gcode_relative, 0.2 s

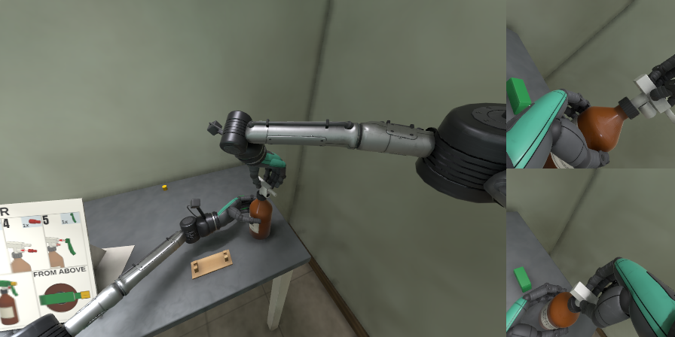R 498 7 1085, 2 2 -100, 76 -65 0, 12, tips 17 33 123, 20 62 125, 4 60 125, -12 57 122, -28 58 109. L 498 14 967, -13 -99 0, -99 13 1, 67, tips 16 -4 125, 21 -86 125, 4 -87 125, -12 -86 122, -28 -83 109. Base. Camera 108 7 1412, 82 6 -58, 7 -100 0

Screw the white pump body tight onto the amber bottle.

T1 G91 G1 X-0.5 Y-0.4 Z0.2 A-0.1 B0.2 C-11.5 S0.4
T1 M100 (thumb) -2.0 -0.3 0.1
T2 G91 G1 X0.0 Y0.0 Z0.0 A0.0 B0.0 C0.0 S52.8
